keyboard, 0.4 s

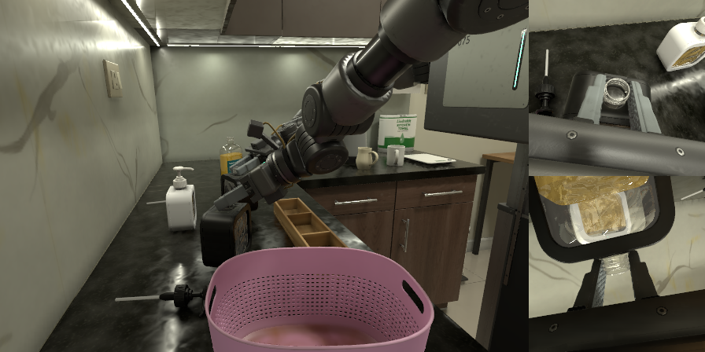R -82 191 839, -76 36 -54, 58 -1 -82, 27. L -78 183 542, -82 52 25, 29 0 96, 27. Camera 331, -1 25 97, 100 3 0

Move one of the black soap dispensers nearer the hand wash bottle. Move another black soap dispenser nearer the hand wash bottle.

R> d5 f14 s4 x27 L> d25 f20 w7 e5 j1 x27
